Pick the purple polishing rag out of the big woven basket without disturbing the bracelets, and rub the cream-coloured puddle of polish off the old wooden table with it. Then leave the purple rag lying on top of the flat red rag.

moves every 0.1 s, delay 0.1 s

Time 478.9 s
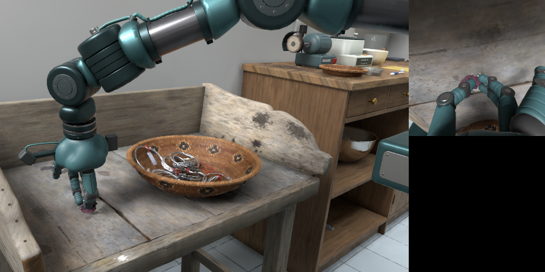C518 R448595420500599513447489584004t500488644i535602629m512510647r488511647l465602629

R508501507
R505501509t500497501
R502501510
R497501510
R493501509t500498500
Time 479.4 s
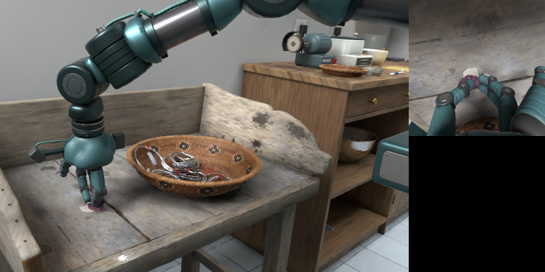C518 R450595423501599513447490584006t500486645i535602629m512510647r488511647l465602629

R491501505
R490502501
R490501496
R491501493
R494501490
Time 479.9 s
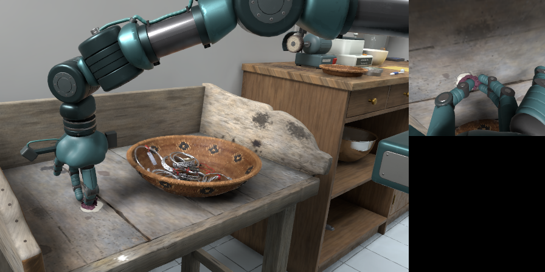C518 R445595424501599513447490584007t500486644i535602629m512510647r488511647l465602629

R498501490t500500501
R503501491
R507501493t500499501
R509501495
R510501499
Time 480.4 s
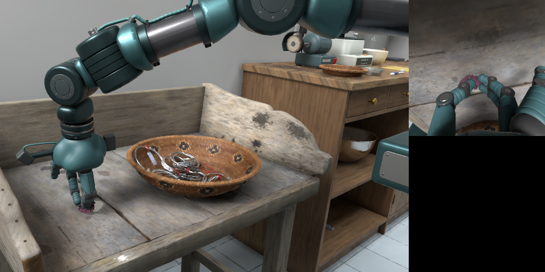C518 R446595420500599513447489584005t500488644i535602629m512510647r488511647l465602629

R510501504t500497501
R509501508
R505501510t500497501
R501501511t500497501
R496502511
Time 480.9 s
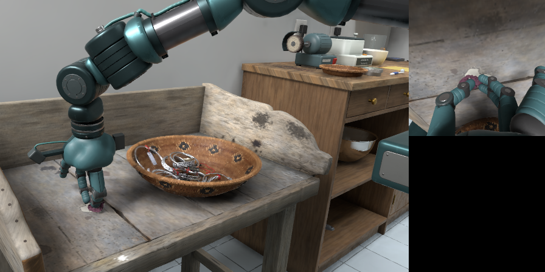C518 R450595423501599513447490584006t500486644i535602629m512510647r488511647l465602629

R491502509
R489501506
R491501503
R493501501
Rt500500501
